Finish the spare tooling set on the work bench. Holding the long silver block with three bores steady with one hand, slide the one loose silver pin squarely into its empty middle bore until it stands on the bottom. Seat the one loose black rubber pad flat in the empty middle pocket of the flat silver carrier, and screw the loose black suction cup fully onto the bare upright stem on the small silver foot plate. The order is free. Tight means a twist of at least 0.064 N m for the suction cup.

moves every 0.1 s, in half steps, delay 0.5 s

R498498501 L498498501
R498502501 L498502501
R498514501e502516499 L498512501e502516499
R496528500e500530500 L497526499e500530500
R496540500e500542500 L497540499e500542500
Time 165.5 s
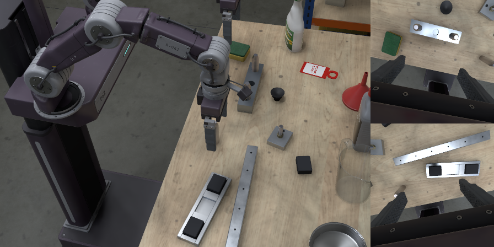C550 R505763467500600500472500404110e445681484 L522762568500600500472500404110e462672580

R498548501e502546499 L498550501e502546499
R498552501e504548498 L498552501e504546500
R498546501e502544499 L498546501e502544499
R498540501e500542500 L496540500e500542500
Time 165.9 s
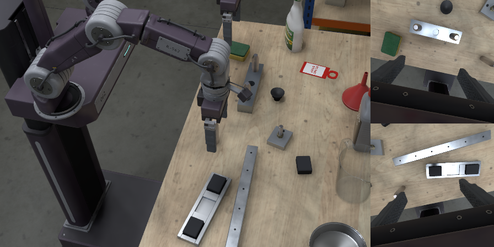C550 R505767467500600500472500404110e445685484 L522765568500600500472500404110e463675580

R497538499e500542500 L496540500e500542500
R497538499e502542499 L496540502e502542499
R498536501e500542500 L498536501e502542499
R498538501e500542500 L498536501e500542500
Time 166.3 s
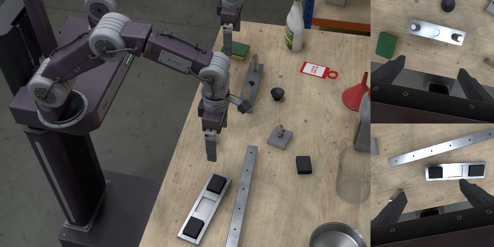C550 R505778467500600500472500404110e446694484 L522776568500600500472500404110e463685580

R498538501e500542500 L497538499e500542500
R497540499e502542499 L498540501e502542499
R498538501e500542500 L498538501e502542499
R498534501e500542500 L498534501e500542500
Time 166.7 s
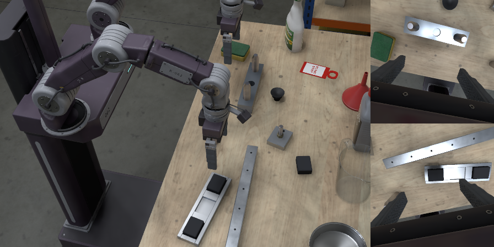C550 R505785467500600500472500404110e446700484 L521784568500600500472500404110e463691580

R498522501e498536501 L497522499e497536499
L497508499
L498500501
hold
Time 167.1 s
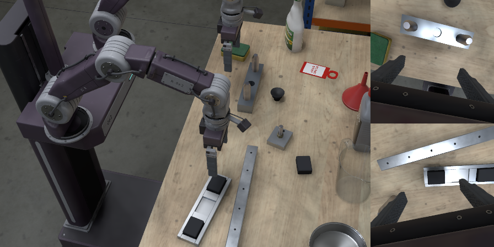C550 R505795467500600500472500404110e446711484 L522793568500600500472500404110e463702580

hold
hold
R497492524505484493460 L509490509498476501464
R497480549510466485460 L521480518495448503500
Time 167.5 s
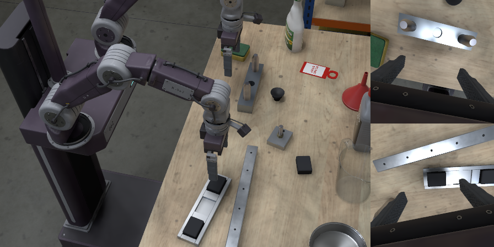C550 R505797467500600500472500404110e445716484 L521796568500600500472500404110e462706580

R498470576514448479460 L534472529491422505500
R499468596514436472500 L544470535491404505500
R500482609513430466472 L549484537491396509500
R500500609513428461500 L549502537492394511500
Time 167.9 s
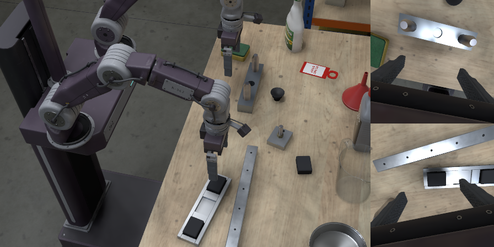C550 R505797469502600502476502403110e444714485 L522796569500600500478500402109e463707581

R501520604511430460500 L548524535493396513500
R501532595508438460500 L547536534493400513500
R499532575504452466500 L537536528495420512500
R498524551504466473500 L527528520496442509500
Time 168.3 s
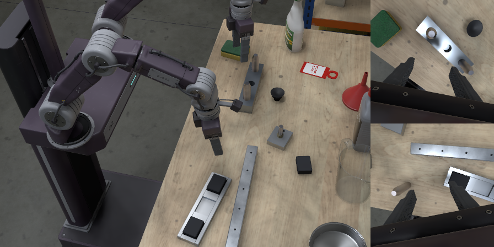C550 R505792485515598513514511402070e437707489 L530791575498600493533495406074e467710584

R495512525503482485500 L513516511497468504500
hold
R497498499
R497498499500500500500
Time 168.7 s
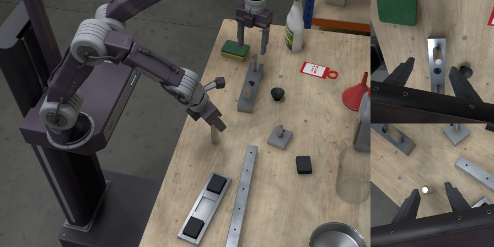C550 R506797506532590530560505420053e430702493 L540796582495599485589498454074e478721590

L499498498
hold
hold
hold
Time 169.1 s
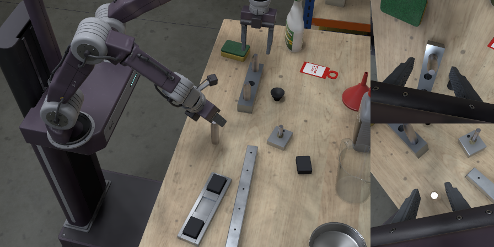C550 R505800511536587535569500428053e430702494 L543799584495598483596500472074e482727592

hold
L495496498
R495498498
hold
hold
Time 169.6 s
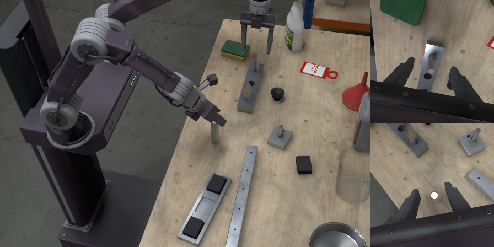C550 R505800511536587534569500428053e430702494 L543799584495598483596500472074e482727592

L497498499
hold
R497510499 L497508499
R499530498 L497528499
R499548498 L499552498
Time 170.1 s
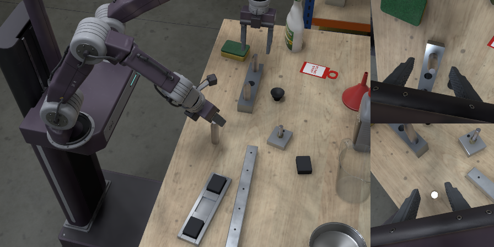C550 R505799511536587534569500428053e430702494 L543799584495598483596500472074e482727592

R501560497 L501570497
R501556497 L501576497
R499544498 L499570498
R496528500 L497558499
L497542499
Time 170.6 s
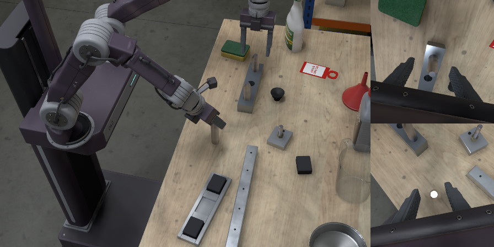C550 R505805510536587535569500428053e433704494 L543805584495598483596500472074e483728592

L497526499
R497498499 L497510499
hold
hold
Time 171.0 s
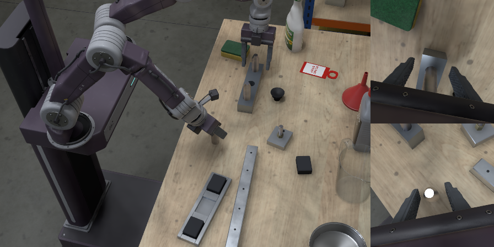C550 R506815510536587535569500428053e439708493 L543820584495598483596500472074e485733592

R499498498500500500460 L498496501500500500463
R499498498500500500460
R497498499500500500463 L497498499
hold
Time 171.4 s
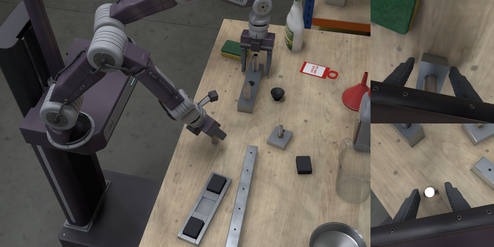C550 R505816510536587534569500428053e439708493 L543824584495598483596500472074e486734592

hold
hold
R498488505
R496466514499500498500
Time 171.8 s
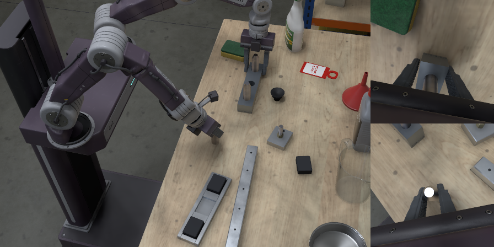C550 R505816510536587534569500428024e439708493 L543823584495598483596500472049e486734592

R491456539498500496500
R487462573498500496500
R484474597497500495500
R485478608497500495500
R495482609495500496500
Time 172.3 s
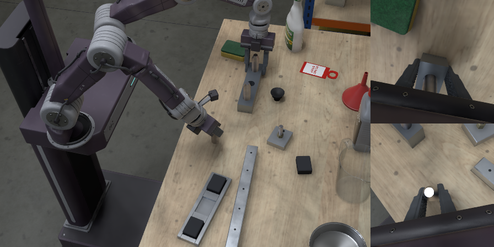C550 R505813512536587534569500428024e437707494 L543823584495598483596500472050e486734592

R510482608495498496500
R533480600496498493500
R557478590496500493500
R578480574496500493500
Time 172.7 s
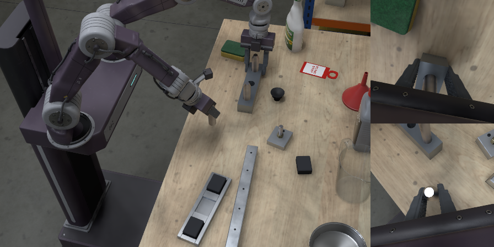C550 R503807530539587531568495427024e431703503 L543823584495598483596500472050e486734592

R593480559496500493500
R598482547496500493500
R598484538496500493500
R581494529496500493500
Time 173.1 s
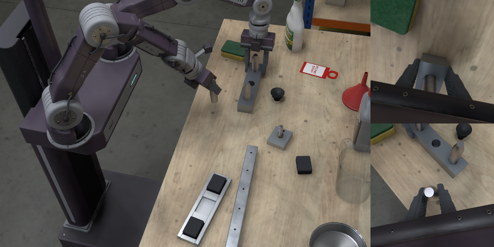C550 R507805549541587528569490428024e432704512 L543823584495598483596500472050e486734592

R558506519
R532510508
R512504501
R501498497501500497500
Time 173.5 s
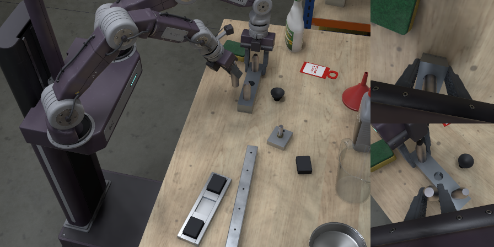C550 R527802562544586525569486429024e442715520 L543823584495598483596500472050e486734592

hold
hold
R497502495
R499508494
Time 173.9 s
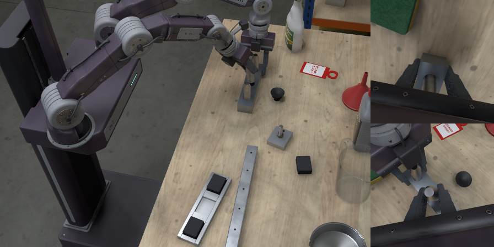C550 R538804567546586524568483429024e450727525 L543823584495598483596500472050e486734592

R497510495
R496506497
R494502501
R492500502
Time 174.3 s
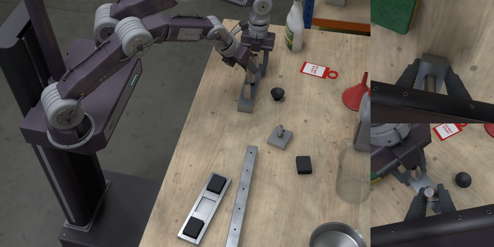C550 R538804567546585524568483429024e450727525 L543823584495598483596500472050e486734592

R490498503
R492498502
R496496500501500502500
R497498499506500506500
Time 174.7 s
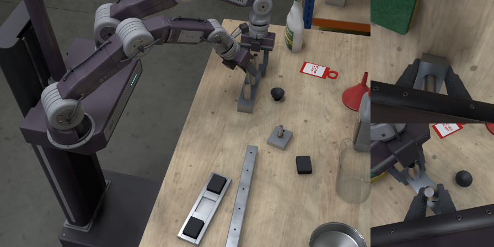C550 R538806566546585524568483429024e451728525 L543823584495598483596500472050e486734592

R498502496509500509500
R499504494511500508500
R500504496507500505500
hold
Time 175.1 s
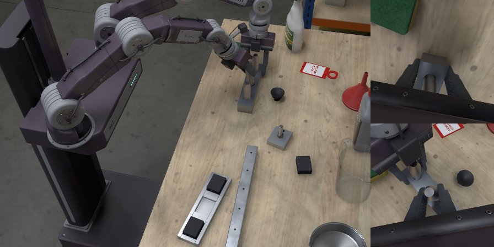C550 R537807567546585523568482429024e450727525 L543823584495598483596500472050e486734592

hold
hold
R498498496505502504500
R501500493509500509500
